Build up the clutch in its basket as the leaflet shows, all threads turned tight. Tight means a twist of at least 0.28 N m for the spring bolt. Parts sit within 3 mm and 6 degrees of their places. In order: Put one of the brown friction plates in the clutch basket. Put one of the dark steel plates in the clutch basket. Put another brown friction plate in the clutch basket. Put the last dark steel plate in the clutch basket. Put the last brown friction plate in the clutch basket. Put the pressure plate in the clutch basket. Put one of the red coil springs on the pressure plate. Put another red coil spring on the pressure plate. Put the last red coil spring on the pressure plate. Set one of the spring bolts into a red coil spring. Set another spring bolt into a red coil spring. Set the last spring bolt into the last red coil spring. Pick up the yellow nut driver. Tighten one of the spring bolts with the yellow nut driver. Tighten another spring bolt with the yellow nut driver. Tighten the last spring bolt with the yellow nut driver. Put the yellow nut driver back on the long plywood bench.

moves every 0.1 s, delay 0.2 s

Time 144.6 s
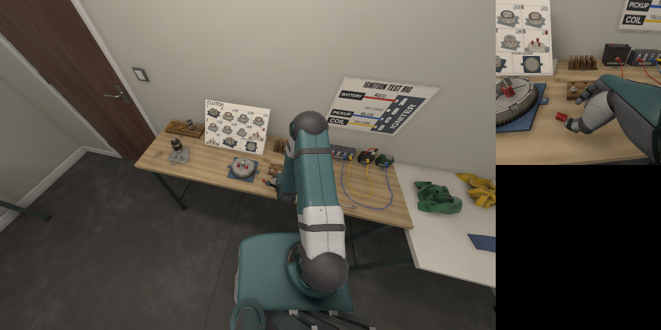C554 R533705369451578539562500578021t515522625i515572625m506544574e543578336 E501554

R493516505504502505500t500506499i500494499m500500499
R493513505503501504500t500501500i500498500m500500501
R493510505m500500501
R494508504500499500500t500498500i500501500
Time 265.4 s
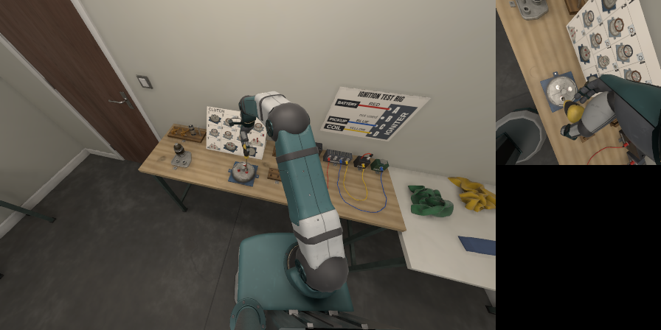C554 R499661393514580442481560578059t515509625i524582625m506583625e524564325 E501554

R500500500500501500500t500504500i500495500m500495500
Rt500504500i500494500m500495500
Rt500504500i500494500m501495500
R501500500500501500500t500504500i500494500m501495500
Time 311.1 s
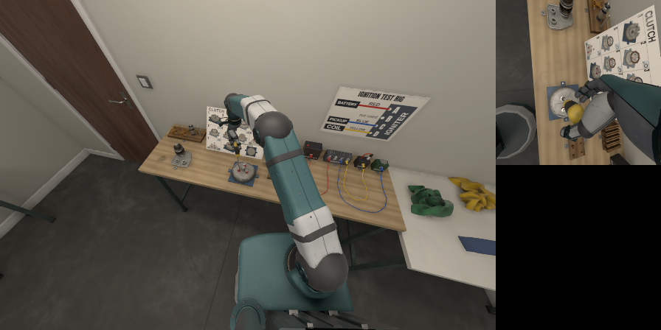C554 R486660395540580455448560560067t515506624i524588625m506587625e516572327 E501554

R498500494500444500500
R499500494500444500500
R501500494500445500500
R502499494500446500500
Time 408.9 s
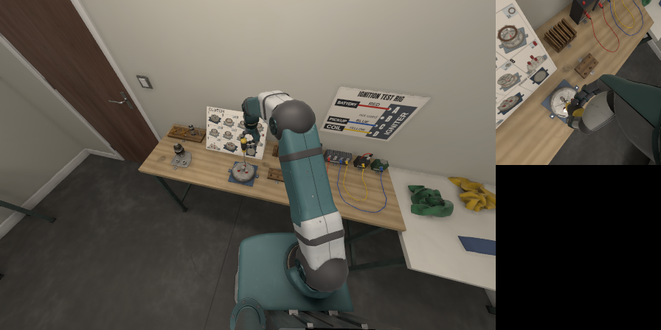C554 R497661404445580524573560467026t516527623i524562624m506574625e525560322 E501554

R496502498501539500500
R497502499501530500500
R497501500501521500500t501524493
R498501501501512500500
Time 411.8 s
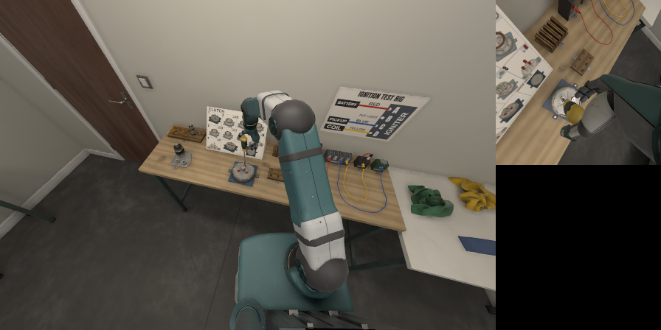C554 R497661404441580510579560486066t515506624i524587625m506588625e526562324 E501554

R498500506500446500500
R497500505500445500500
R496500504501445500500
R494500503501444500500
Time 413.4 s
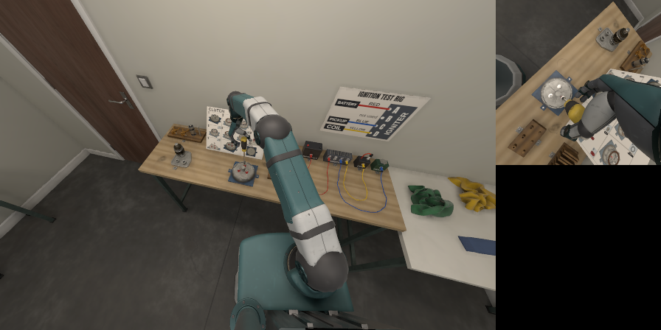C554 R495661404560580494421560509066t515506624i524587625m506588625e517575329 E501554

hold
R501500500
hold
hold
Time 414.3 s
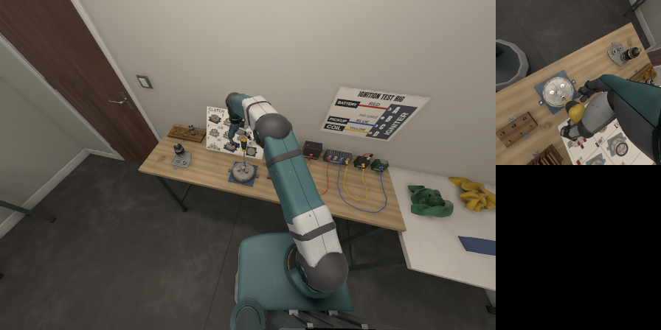C554 R495661404560580502420560498064t515508624i524585625m506587625e517574329 E501554

Rt500505500i500495500m500495500
Rt500504500i500495500m500495500
R500500500500501500500t500504500i500495500m500495500
Rt500504500i500495500m500495500
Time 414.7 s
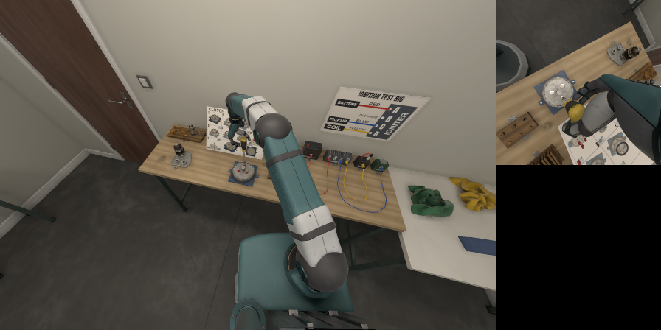C554 R495661404560580501420560499050t515514624i524578625m506580625e517574329 E501554

Rt500504500i500495500m500495500
R500500500500501500500t500504500i500496500m500495500
Rt500499500i500501500m500495500
Rt500501500i499500500m500499500
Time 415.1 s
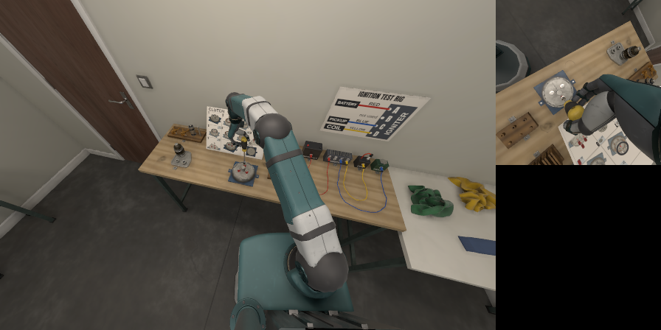C554 R495661404560580501420560500041t515518624i524573625m506574625e517574329 E501554

R501500500499502500500t501514498i499494499m500494498
R501500501499508500500t502527494i499487498m500488496
R501501502500516500500t503534489i498483495m500482493
R501501503500526500500i498484496
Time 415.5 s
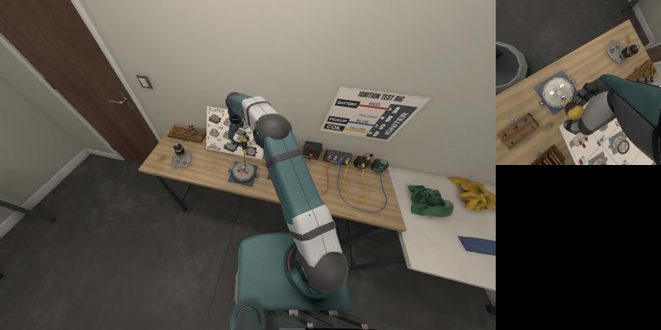C554 R495661404560580497420560504037t515521624i524572625m506574625e517575329 E501554

R503501503500535500500t503531490i498482495m499479492
R505501504499542500500
R505501504498547500500t503529491m499478492
R506501503498550500500
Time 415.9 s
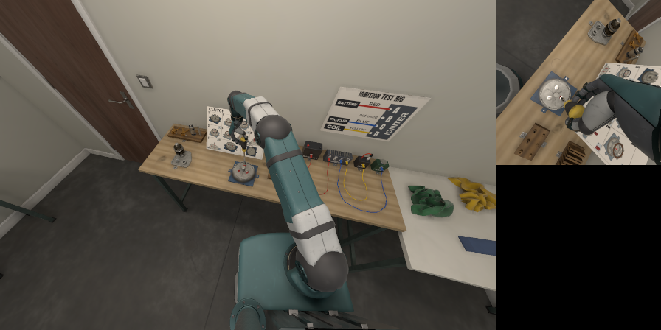C554 R495661405552580470431559541035t515524623i524571625m506575625e519578331 E501554

R507501502499551500500
R507501500498551500500
R507501499498551500500
R506501498498550500500
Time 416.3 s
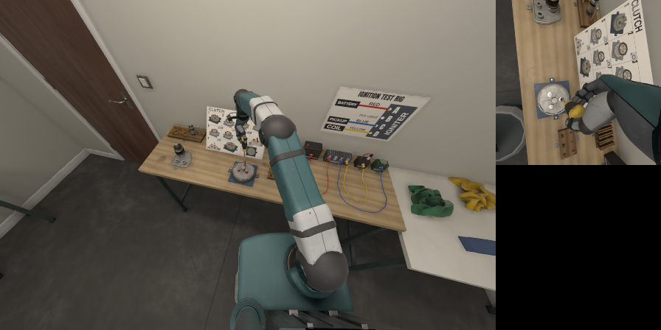C554 R496661406517581444477559577034t515524623i524571625m506574625e522577332 E501554

R506501497498549500500
R506501497498545500500
R505501496498539500500
R503501496497530500500t508529491
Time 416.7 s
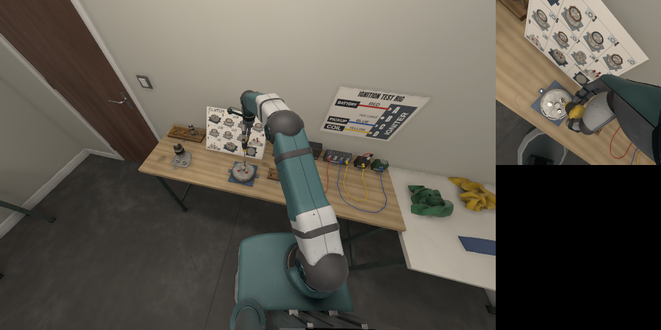C554 R497661406475581447532559574033t512524623i525570625m507575625e525571330 E501554

R502501496497521499500
R501501497497512499500
Rt511529491m498477492
hold
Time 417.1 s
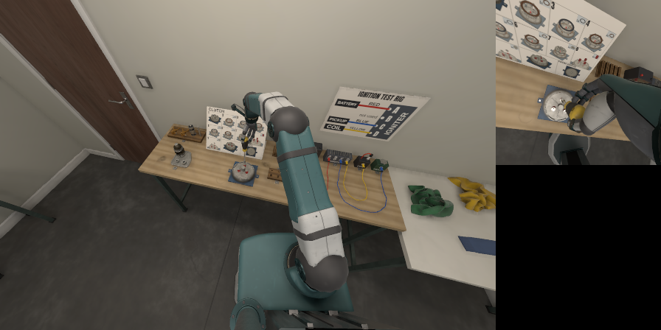C554 R497661405459580457554559560033t511524623i525569625m507575625e526568328 E501554

hold
Rt512529490
R500501497498506499500
R501501496498516500500
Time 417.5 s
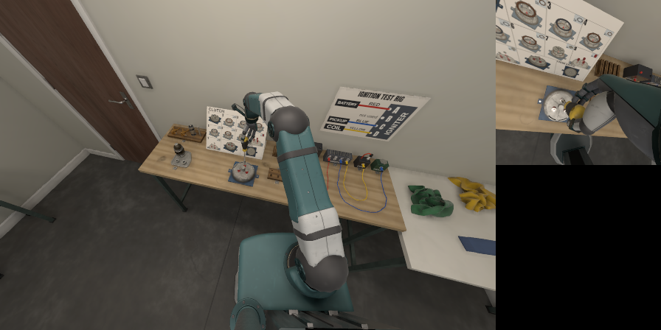C554 R497661406459580457554559560033t512524623i525569625m507575625e526568328 E501554

R502501495497521499500
R501501495497517499500
R500501496497511499500
Rt512529491
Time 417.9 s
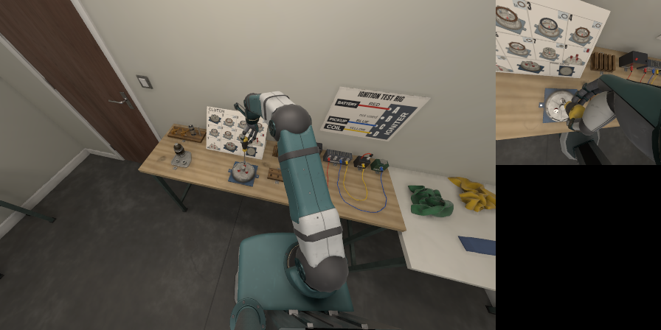C554 R497661405450580468566559546033t513524623i525569625m507575625e527566327 E501554

hold
hold
R501502496497517499500
R501502494497532500500t513530490
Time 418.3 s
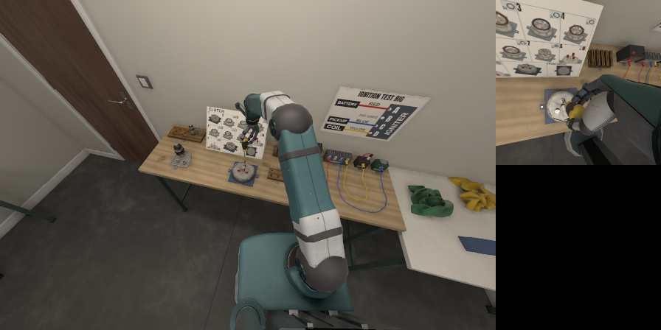C554 R497661405448580470567560544033t513524623i525569625m507575625e527565326 E501554

R501501493497530500500
R500501495497521499500
R499501497496511499500
R499501497497505499500t515530490i496484495
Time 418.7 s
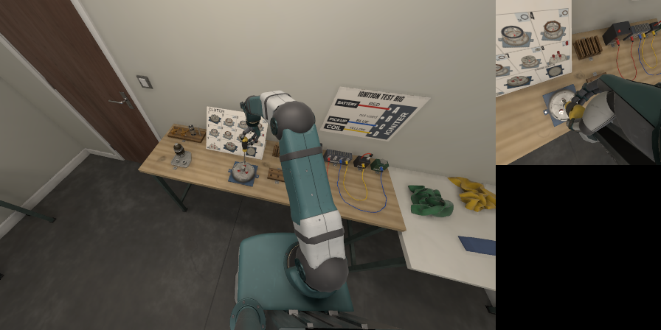C554 R497661405440580491578560516033t512524623i525569625m508575625e527562324 E501554

hold
hold
hold
R499502495497514499500t516530489m497476491
R499502494497525499500
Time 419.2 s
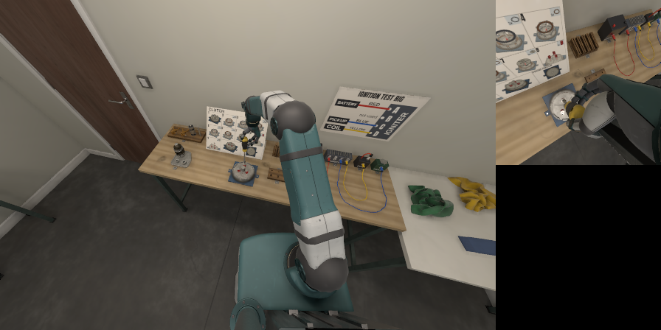C554 R497661405440580493578560514033t512524623i525569625m508575625e527562324 E501554

R498501494497524499500
R498501496497517499500t518531489
R498502497497510499500
hold
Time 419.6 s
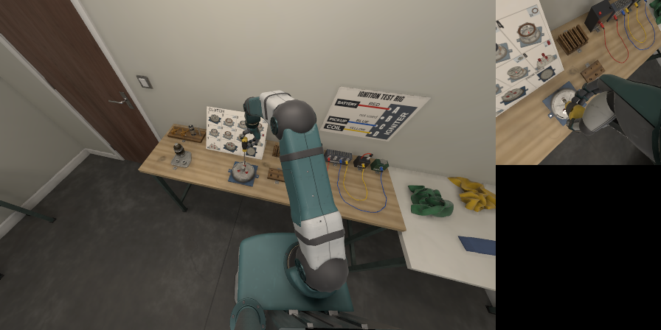C554 R497661405440579508579561493034t512523623i525569625m508575625e526561323 E501554

hold
Rt519531489i496483495m498479493
hold
hold
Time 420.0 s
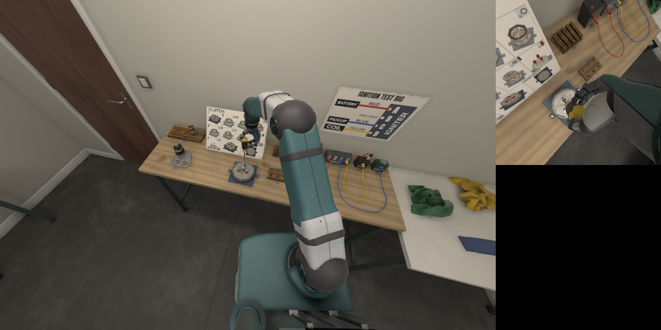C554 R497661405440579510579561489034t514523623i526569625m507575625e526561323 E501554

R498502496498517500500i495483494m498477492
R498502494498530500500
R497501494498529500500
R497501496498521499500
R497501498498513499500
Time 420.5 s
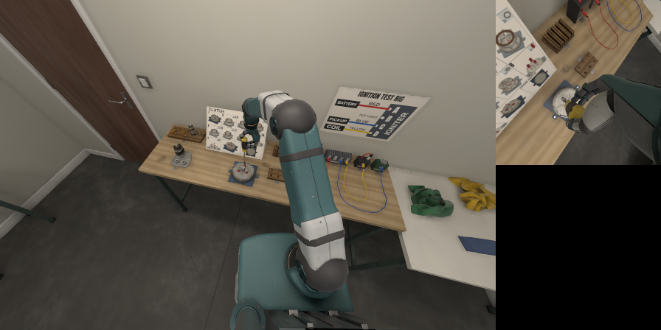C554 R497661404444579524573561470034t513523623i526568625m507575625e526559321 E501554

hold
R498502498
hold
Rt519532488i494482494
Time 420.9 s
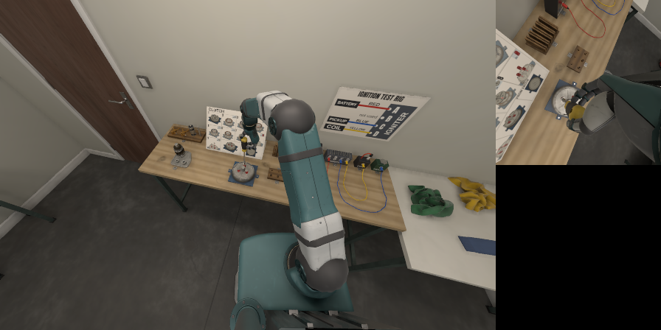C554 R497661404448580530569560460034t512523623i527568625m505575625e525560321 E501554

hold
R500500500500500500500
hold
hold
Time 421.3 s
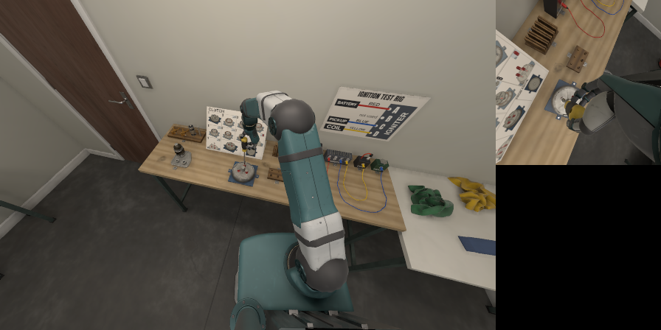C554 R497661404447580530569560461033t512524623i527568625m504574625e525560321 E501554

Ri494481493m501478493
R500500500500500500500
hold
hold
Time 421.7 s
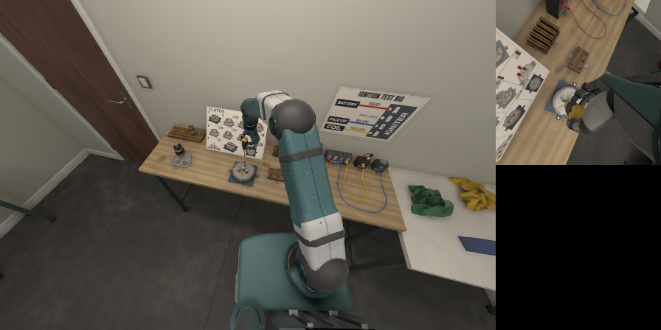C554 R498661404447580529570560462033t513524623i527569625m504574625e526560322 E501554

hold
R500500500500500500500
hold
hold
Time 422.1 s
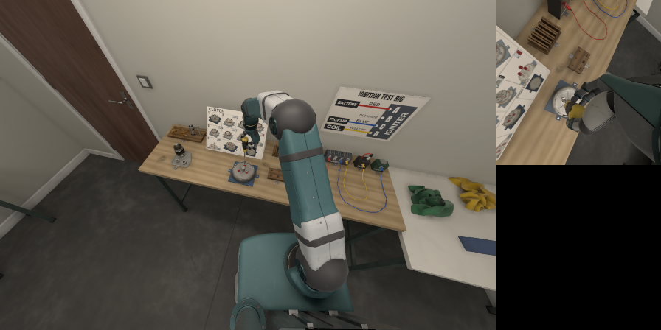C554 R498661404446580528571560464033t514524623i527569625m504574625e526560322 E501554

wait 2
R497501499499501500500t510518496i495489497m501488497
R496501498499496500500t501502500i499499500m500499500
R497502499500490500500t500498500i500502500m500502500
R499502501500487500500t501497500i500504500m500504500
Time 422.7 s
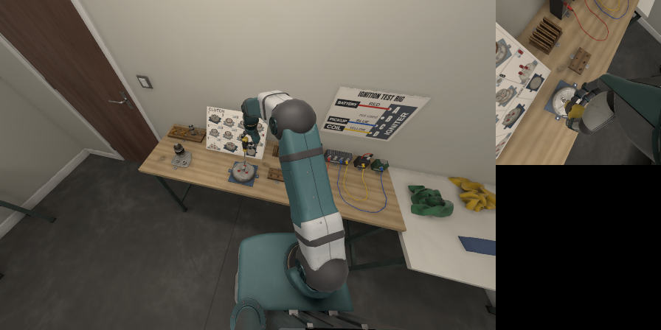C554 R497661404446580526572560465034t513523623i527569625m504574625e526560322 E501554

R500502501500488500500t502491500i500511500m500510500
R500501501500490500500t502483500i499520500m501514500
R500500501500493500500t502486500i498515500m502508500
R501499501500495500500t501493500i497506500
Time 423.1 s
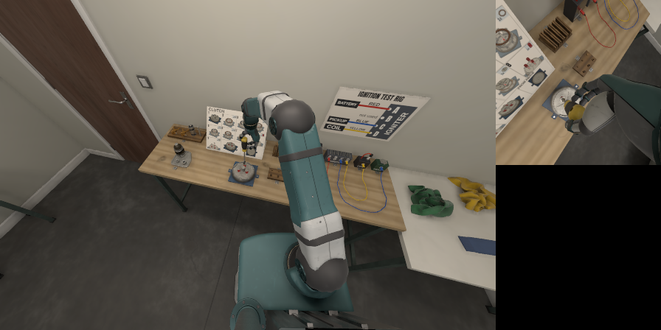C554 R497661404442580516577560478049t514516624i527577625m504582625e526561322 E501554

R501497501500492500500
R501495501500487500500
R500491502500481500500
R500488503500474500500
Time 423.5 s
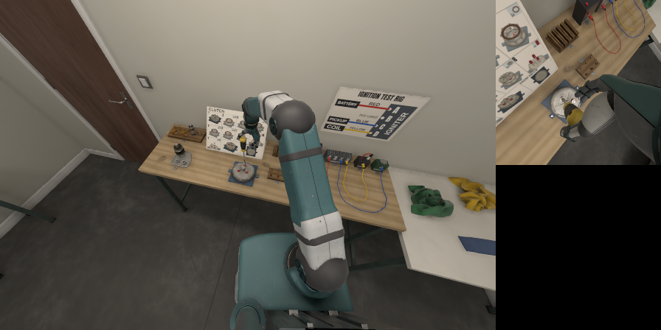C554 R497660404441580509579560488067t515506624i524588625m506587625e526561323 E501554

R500485504500468500500
R499484504500464500500
R498484504500462500500
R498484504500462500500
